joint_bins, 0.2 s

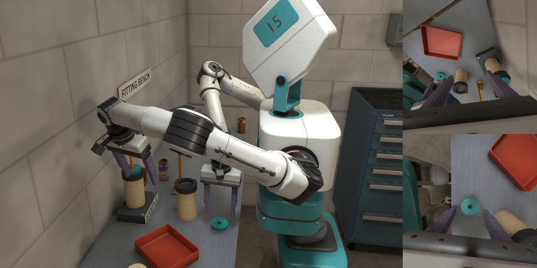R joints 118 2 -113 122 -76 58 27, 258 16 64, 1 0 -100, 99 -10 1, 76. L joints 126 26 -124 78 -35 76 107, 497 96 228, -12 -34 -93, 95 -32 0, 95. Torso joints 356. Base. Camera 161 956 748, 15 -91 -39, -99 -16 -1

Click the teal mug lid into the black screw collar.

128 128 128 128 128 128 128 154 128 128 128 128 128 128 128 189 128 128 128 128
